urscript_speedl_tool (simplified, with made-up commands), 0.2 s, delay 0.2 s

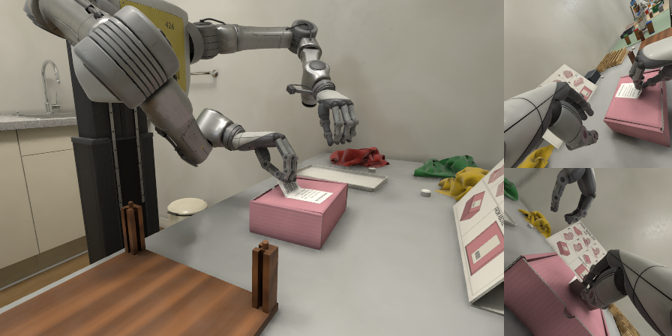R 82 178 630, 45 79 -41, 79 -57 -23, 0, tips 18 46 133, 25 59 135, 6 55 135, -11 51 130. L 219 108 756, 7 97 -24, -27 25 93, 29, tips 15 -28 134, 24 -73 135, 6 -73 135, -11 -75 132. Base. Camera 1037, 0 24 97, 100 -1 0

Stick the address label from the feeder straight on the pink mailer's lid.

right: speedl(in_tool([-0.001, -0.001, -0.001, -0.01, 0.02, 0.00]), a=5)
right: rq_move(255)
right: set_thumb([0.000, 0.019, -0.005])
right: set_index([-0.002, -0.006, -0.003])
right: set_middle([0.001, -0.005, -0.001])
right: set_ring([0.000, 0.000, 0.000])
left: speedl(in_tool([0.000, 0.000, 0.000, 0.00, 0.00, 0.00]), a=5)
left: rq_move(184)
left: set_thumb([0.000, 0.000, 0.000])
left: set_index([0.000, 0.000, 0.000])
left: set_middle([0.000, 0.000, 0.000])
left: set_ring([0.000, 0.000, 0.000])
set_base([0.000, 0.000, 0.00])
